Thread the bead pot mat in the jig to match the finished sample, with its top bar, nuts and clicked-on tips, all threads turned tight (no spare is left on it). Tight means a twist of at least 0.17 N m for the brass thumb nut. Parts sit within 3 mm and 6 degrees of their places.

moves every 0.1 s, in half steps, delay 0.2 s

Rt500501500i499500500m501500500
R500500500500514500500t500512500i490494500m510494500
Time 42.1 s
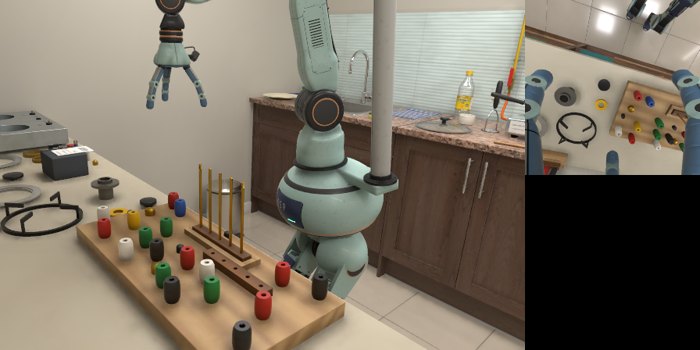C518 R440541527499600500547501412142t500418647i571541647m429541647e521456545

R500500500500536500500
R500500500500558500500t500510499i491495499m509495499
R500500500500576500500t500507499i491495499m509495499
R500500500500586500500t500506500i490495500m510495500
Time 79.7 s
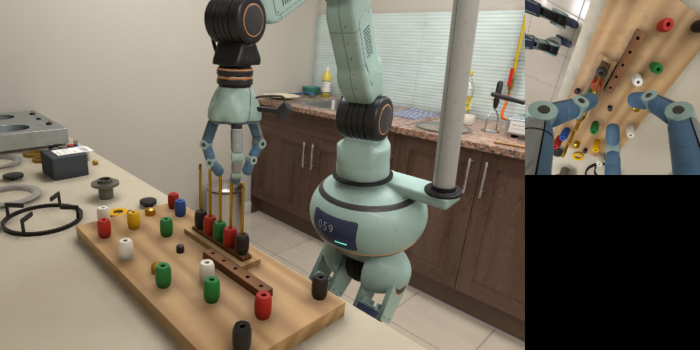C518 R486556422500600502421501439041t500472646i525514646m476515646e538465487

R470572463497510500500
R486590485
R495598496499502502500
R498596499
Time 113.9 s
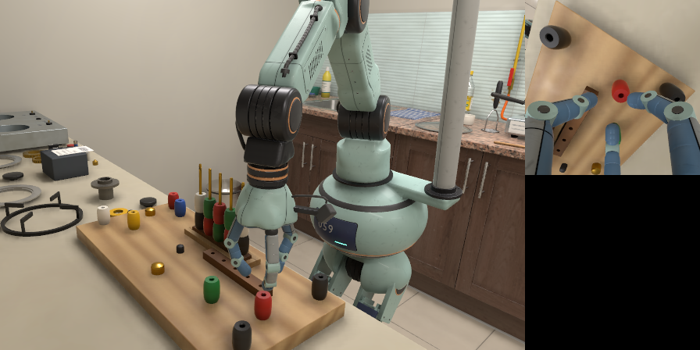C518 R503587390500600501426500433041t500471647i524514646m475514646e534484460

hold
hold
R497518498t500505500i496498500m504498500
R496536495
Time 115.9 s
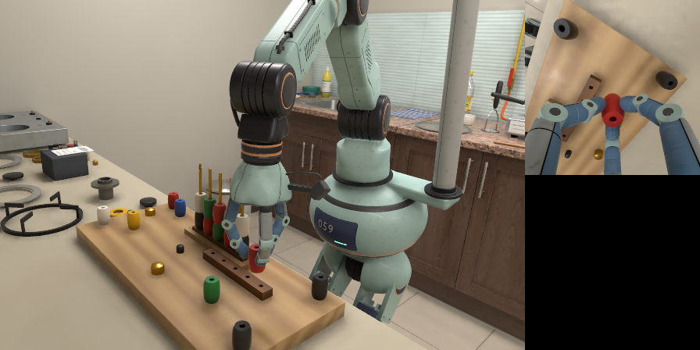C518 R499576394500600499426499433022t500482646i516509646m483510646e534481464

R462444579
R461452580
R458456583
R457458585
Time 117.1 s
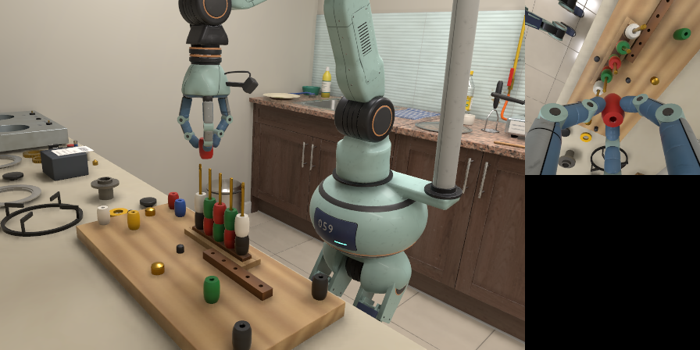C518 R472548449500600499426500433022t500482646i516509646m483510646e538461498

R492524514
R498510503m513492493
hold
hold
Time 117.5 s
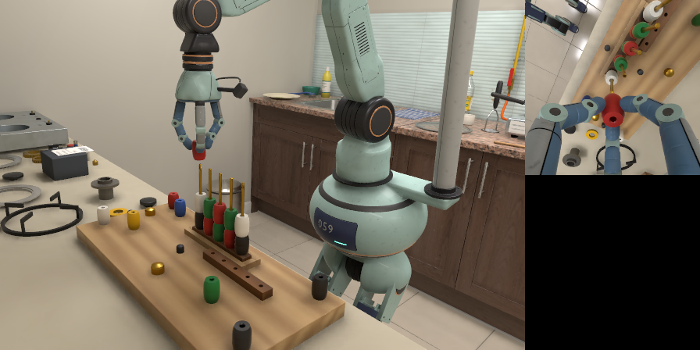C518 R468552456500600500426500433022t500482646i516509646m483510646e537461500

R503506500501500506500
R504510501500500510500
R504508501500500507500
R502508501
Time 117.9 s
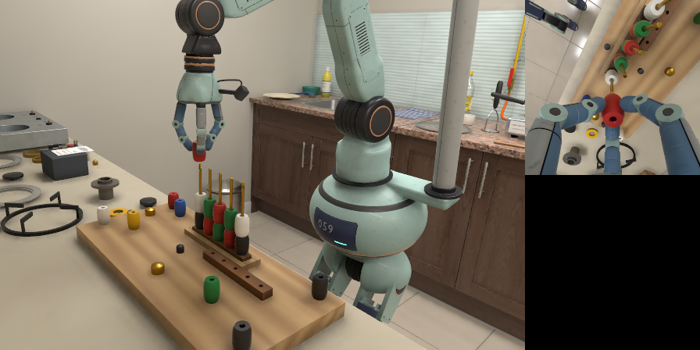C518 R468553456497600500426498433022t500482646i516509646m483510646e537461500

R500514500
R500524500
R500546500
R500566500
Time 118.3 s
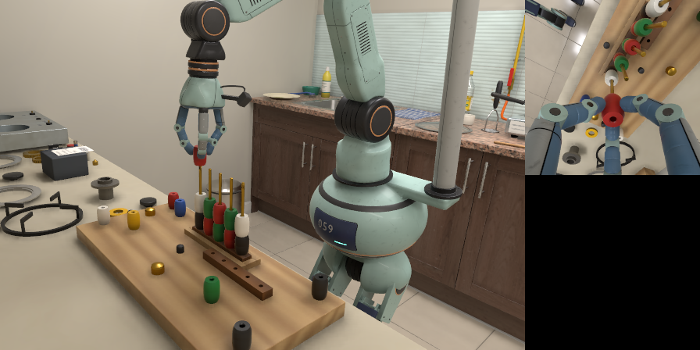C518 R468556456495600500426496433022t500482646i516509646m483510646e538461500

R500568500
R500554500
R502530501
R502508501
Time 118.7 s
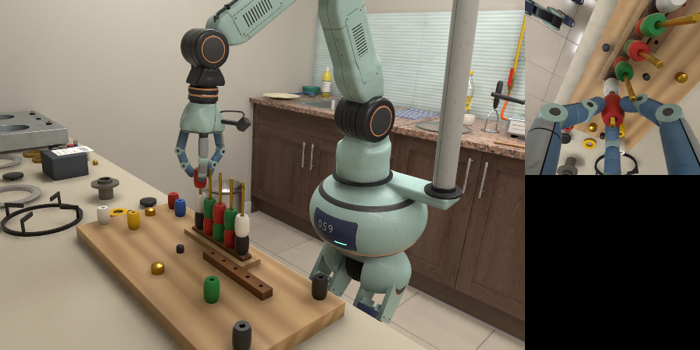C518 R468569456495600500426497433022t500482646i516509646m483510646e534463497

hold
R500500500
Rt500507497i491496496m510494495
R500498500t500502499i497498499m504498499
R500488500t500499500i501500500m499501500
R498460499t500497500i503502500m497502500
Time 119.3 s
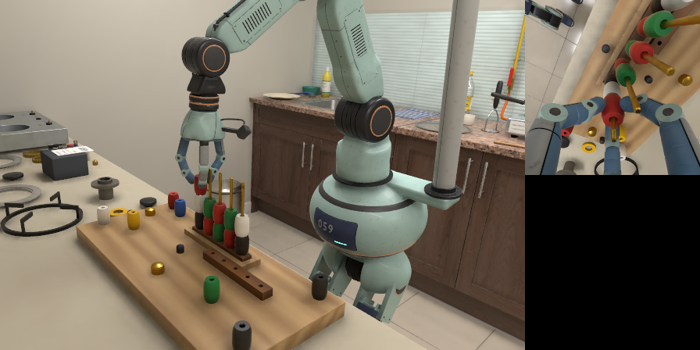C518 R468572456495600500426497433022t500482646i516509646m483510646e533464496

R501434498t500495500i504503500m496502500
R510414490t500491500i507505500m493504500
R525412476i506503500m495503500
R549438454i504502500
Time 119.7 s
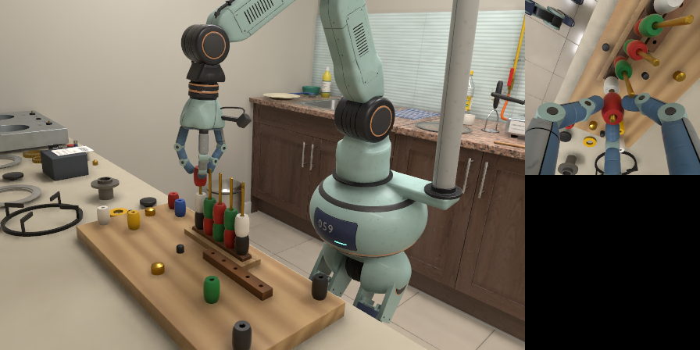C518 R468563456495600500426496433028t500479646i519511646m480512646e536462498

R569472434501500498500
R580494425
R582504423500500497500
R582508423499500494500
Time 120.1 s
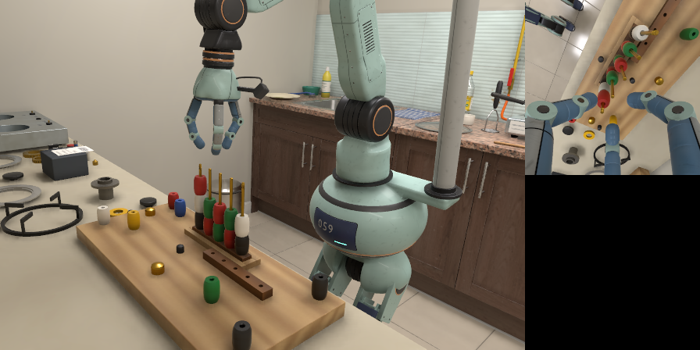C518 R479550447495600500426497433041t500471646i525514646m475514646e543459500

R582510423
R582510423
R582512423
R580512425498500496500
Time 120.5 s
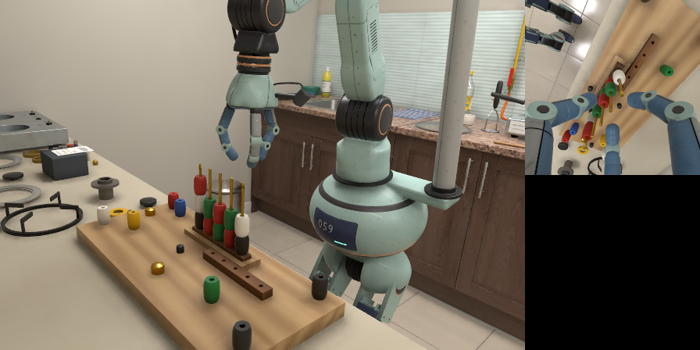C518 R496551431497600501426498433041t500471646i525514646m475515646e546460496

R579514427
R577528430498500496500
R569546434
R552572449500500497500
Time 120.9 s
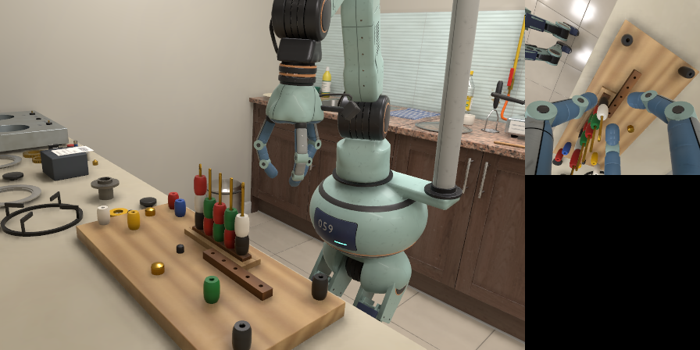C518 R515554414498600501426499433041t500471646i525514646m475515646e548462488

R533592469
R515606486
R505606496
R500592500
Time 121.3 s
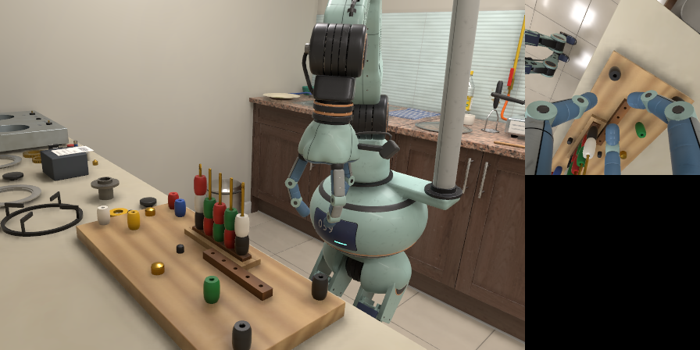C518 R526568403499600501426500433041t500471646i525514646m475515646e548467477

R499568502
R500536503
R499512502
hold
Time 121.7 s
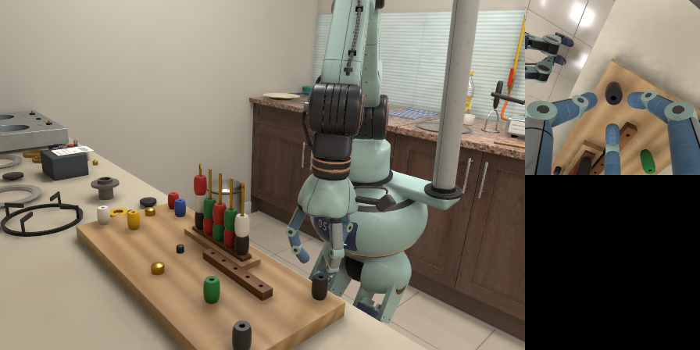C518 R527588402500600501426500433041t500471646i525514646m475515646e545473469

hold
R500518497t500504500i496498500m504498500
R499536494
R500534497t500504500m504498500
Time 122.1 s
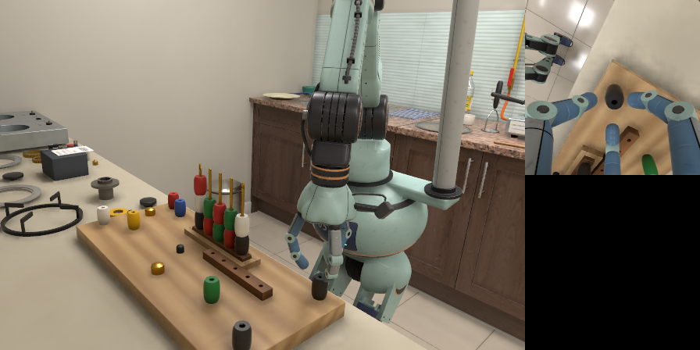C518 R527589403500600500426500433041t500471646i525514646m475515646e545474468

R498522499t500504500i496498500m504498500
R500512500t500504500i496498500m504498500
R500506500t500504500i496498500m504497500
Rt500504500i496498500m504497500
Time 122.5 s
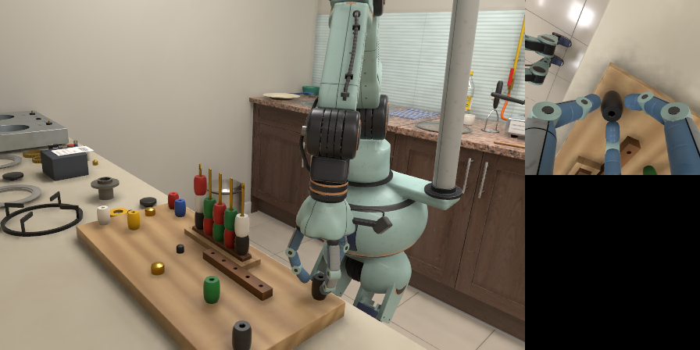C518 R527596402500600500426500433032t500476646i521512646m479512646e544477465

Rt500504500i496498500m504497500
Rt500501500i498499499m502499499
R500496500t500505497i493496496m507496496
R500482500t500509495i488493493m512493493
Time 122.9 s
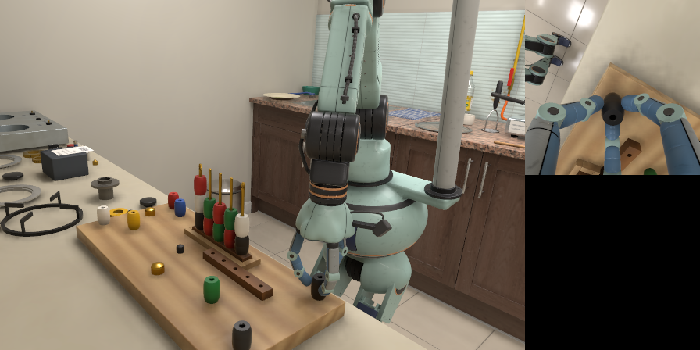C518 R527596402500600500426500433024t500480647i518510647m482510647e544477464

R500460500t500510495i487492493m513493493
R499432502
R494410505
R487402510
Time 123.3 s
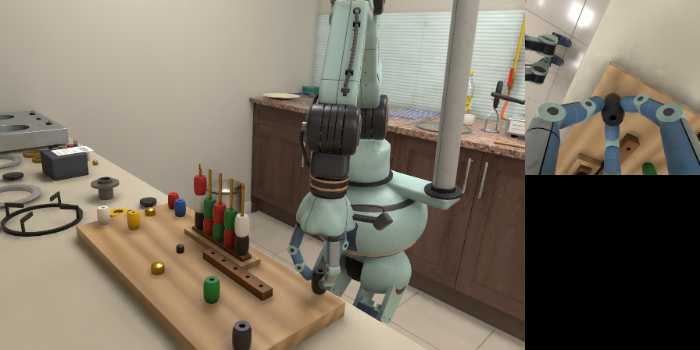C518 R527592402500600500426500433022t500481646i517510646m483509646e544475466

R480400517
R471406526
R461416533
R447426545
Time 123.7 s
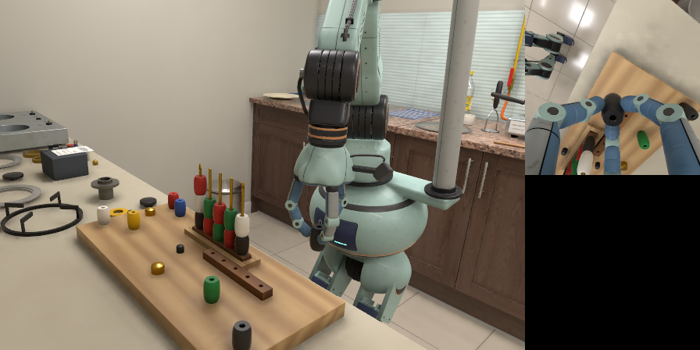C518 R524571404500600500426499433022t500481646i517509646m484509646e547467477

R440440555
R432456562
R427472565
R424486568
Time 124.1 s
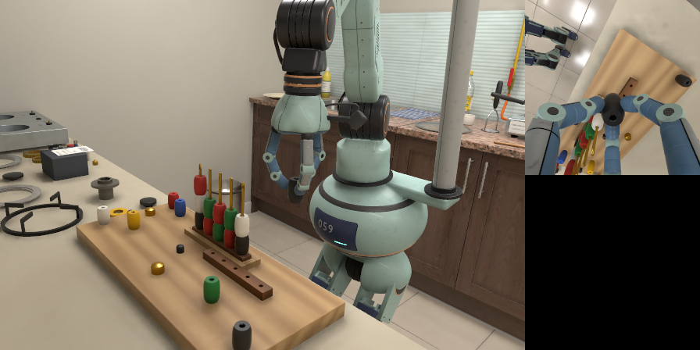C518 R513555414500600500426500433022t500481646i517509646m484509646e547462488

R423494570
R423498570
R422500572
R424502568
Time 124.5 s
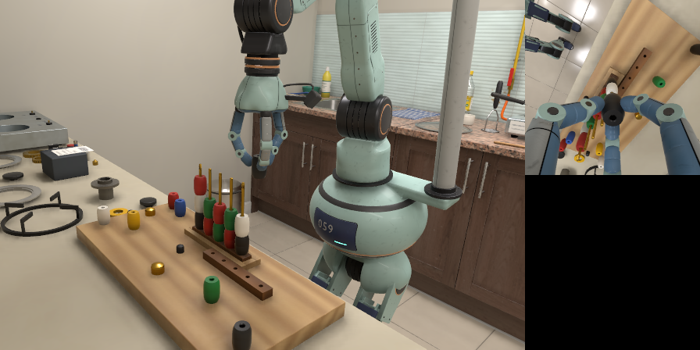C518 R497551429500600500426500433022t500481646i517509646m484509646e545460495

R427504565
R440506555
R455508541
R476504522
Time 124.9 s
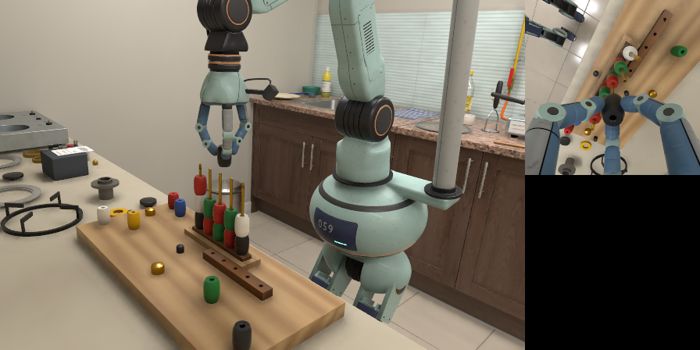C518 R480551444500600500426500433022t500481646i517509646m484509646e541460498

R492502507
hold
hold
R500508500
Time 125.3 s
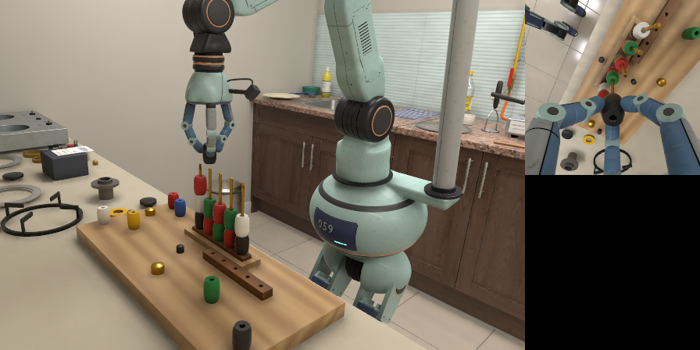C518 R474552449500600500426500433022t500481646i517509646m484509646e539461498

R500518500
R501522498
R503524500
R502534501499500502500
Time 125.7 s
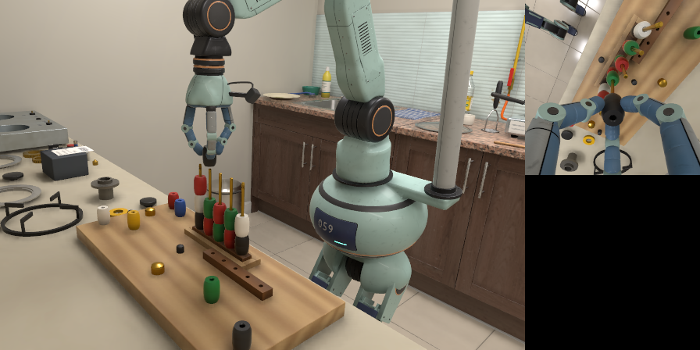C518 R474554449500600500426500433022t500481646i517509646m484509646e538461498

R500542500
R500540500
R500534500
R500518500
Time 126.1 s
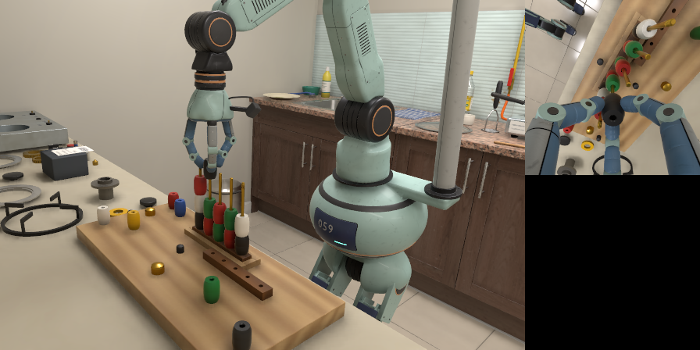C518 R474561449499600500426499433022t500481646i517509646m484509646e537462497

hold
hold
R500498500t500507497i491494495m510496496
R499490502t500502499i497498499m503499499
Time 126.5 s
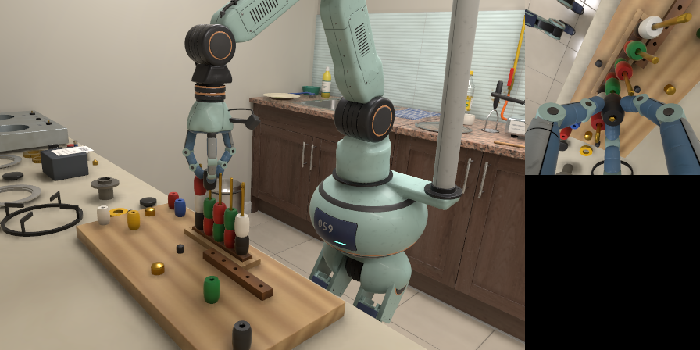C518 R474566449499600500426499433022t500481646i517509646m484509646e535463496

R494464501t500499500i501501500m499500500
R485444504t500497500i502502500m497501500
R452458514t500495500i504502500m496502500
R418486524t500492500i506504500m493504500
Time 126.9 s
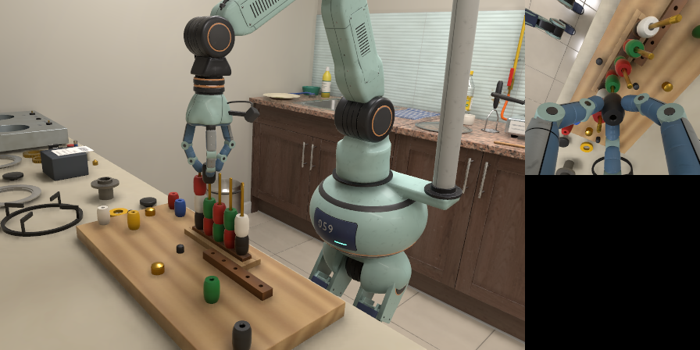C518 R473561449499600500426499433025t500479646i518510646m483510646e536462496

R403516527i506503500
R404536526i504502500
R407546525500500500500t500499500i501501500
R409550525t500500501
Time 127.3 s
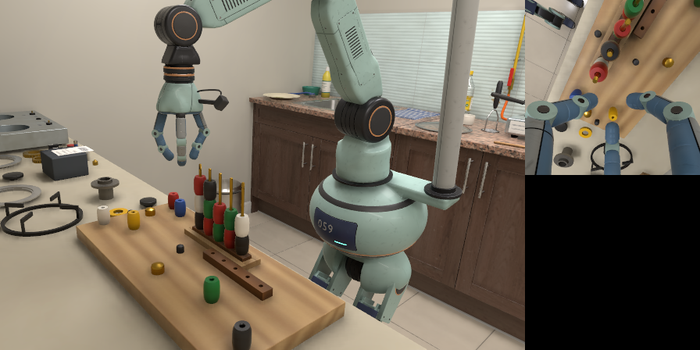C518 R456559454500600500426500433039t500471646i524514646m477513646e529466495

R411552526
R410556528
R411556526
R412554525
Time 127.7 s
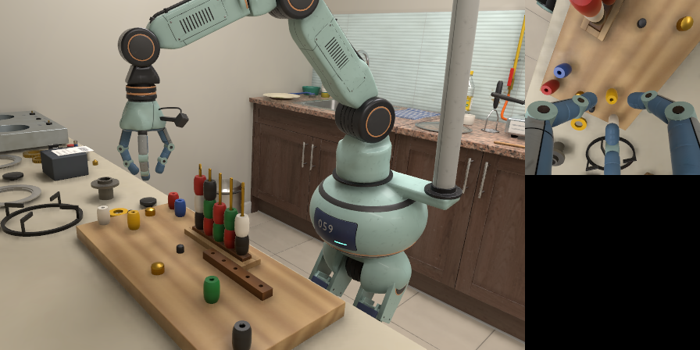C518 R436570460500600500426500433041t500471647i525514646m476514646e512477493

R412554525
R415556524
R435552517
R463544510
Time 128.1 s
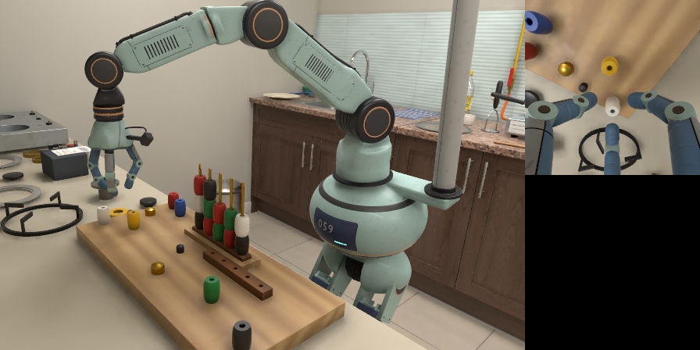C518 R417581465501600500426501433041t500471647i525514646m476514646e497493492

R482526504
hold
hold
R501500498
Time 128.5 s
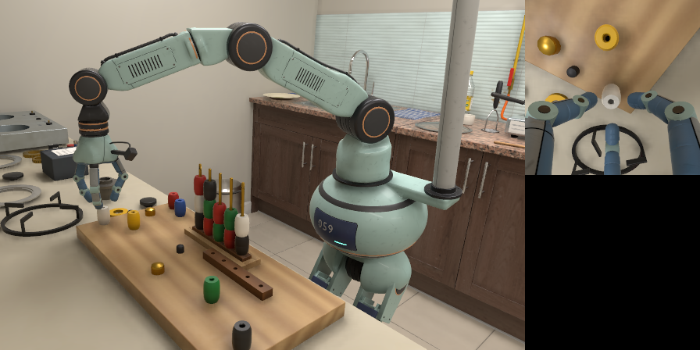C518 R409589467500600500426500433041t500471647i525514646m476514646e489505493

R501504498t500506500i496498501m503498501
R503520500
R504534501t500506500i496497500m504498500
R502534501t500506500i495497500m505497500
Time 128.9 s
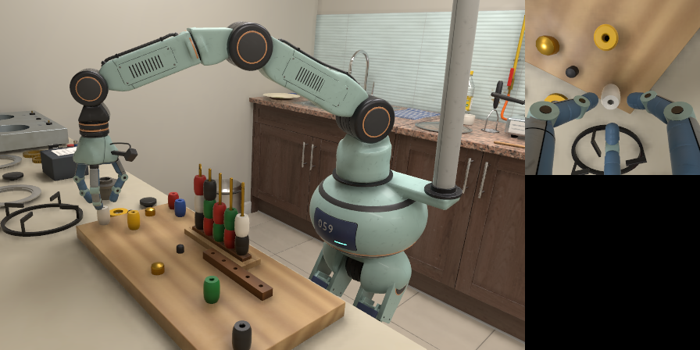C518 R409589467500600500426500433037t500474647i523514647m476513647e489505493

R502522501t500506500i495497500m505497500
R502512501t500506500i495497500m505498500
R500506500t500503500i497498500m505497500
Rt500503498i495497497m505498498
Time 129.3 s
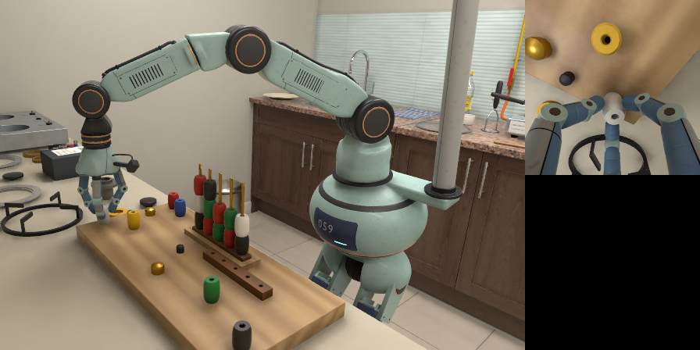C518 R410596467500600500426500433025t500481647i518511647m481510647e488506492

Rt500507496i489494494m509495495
Rt500510495i486492493m512493493
R501496498m512494494
R504480498
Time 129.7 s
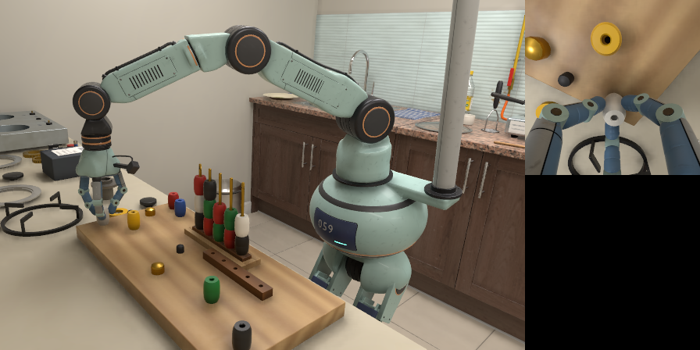C518 R410596467500600500426500433022t500482646i517510647m483509647e488507492

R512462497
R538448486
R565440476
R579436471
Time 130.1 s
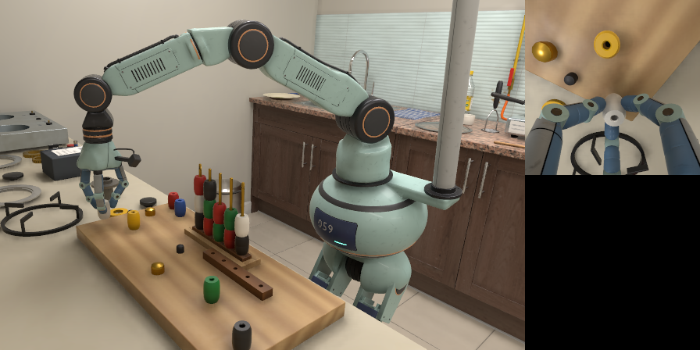C518 R412591466500600500426500433022t500483646i517510647m483509646e490504493

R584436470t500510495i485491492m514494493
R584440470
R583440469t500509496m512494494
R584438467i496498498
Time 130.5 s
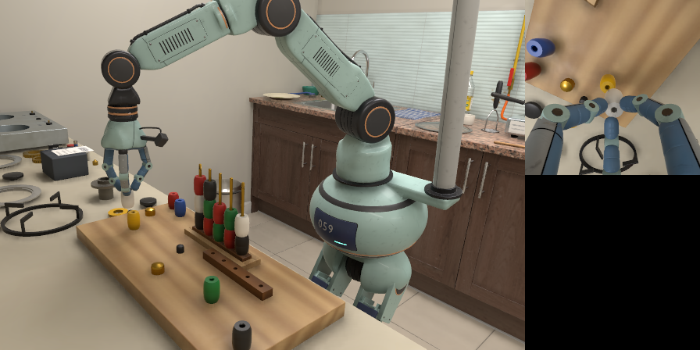C518 R429577460499600500426499433007t500489643i510506643m490505643e503486492

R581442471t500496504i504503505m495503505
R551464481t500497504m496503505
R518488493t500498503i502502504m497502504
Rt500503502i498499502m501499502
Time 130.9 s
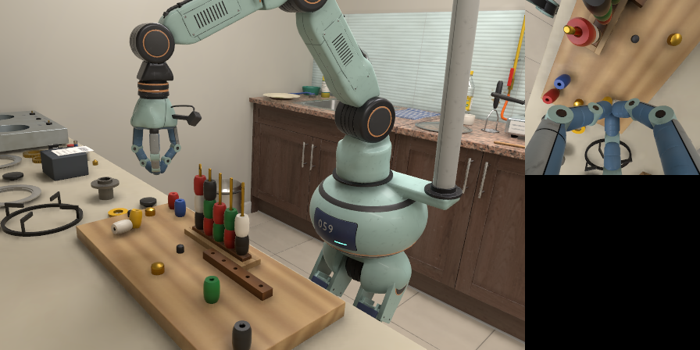C518 R447565454499600500426499433004t500489644i508504644m491505644e518473492

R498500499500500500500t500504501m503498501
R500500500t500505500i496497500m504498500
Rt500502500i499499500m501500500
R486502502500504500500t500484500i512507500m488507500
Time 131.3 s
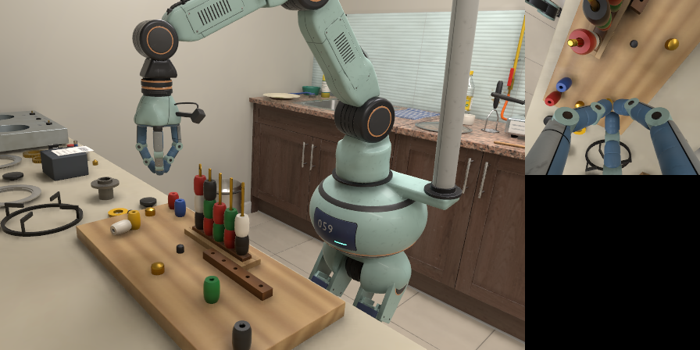C518 R448564454499600500426499433003t500491647i508505647m491505647e519472492

R467506501501508498500t500479499i520511499m480511499
R460510500504518498500t500483499m482510500
R460514500506528499500t500488499i512507500
R460518500507534500500t500494500
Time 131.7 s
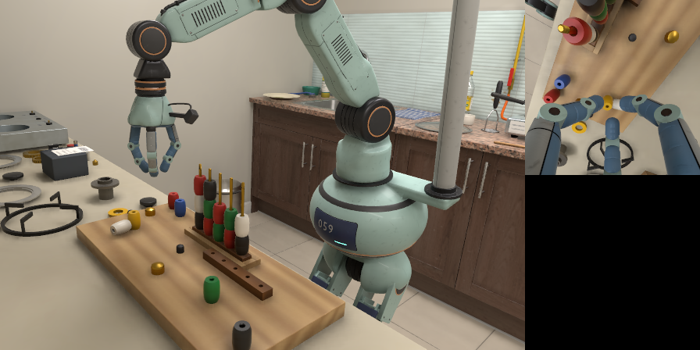C518 R443565454500600501423500436031t500476647i520511647m480512646e517474492

R453524503508536499500
R452528502507534498500
R454532501506534499500
R460534500507534500500
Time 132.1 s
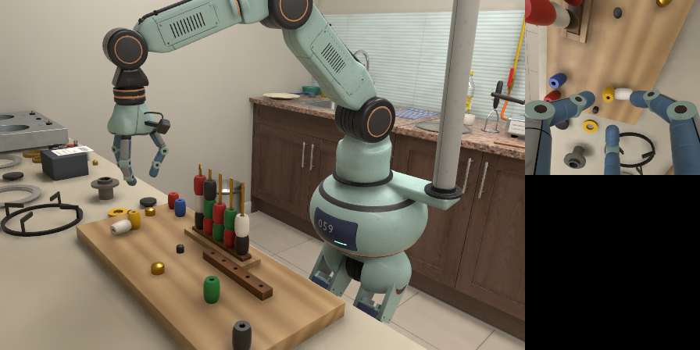C518 R434569454502600506409504458047t500468647i528516647m472516647e508483488

R464540501508536499500
R469556502507536498500
R474572501506534499500
R483572500506530499500
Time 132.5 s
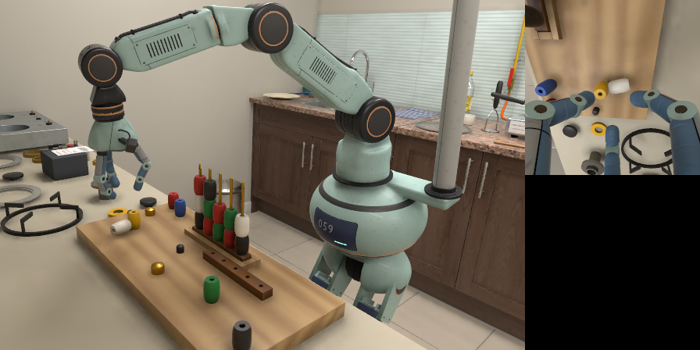C518 R425578454506599511402507484048t500468647i528516647m472516647e499495485

R493556500504522501500
R497532500503512502500
R500512500502504501500
hold
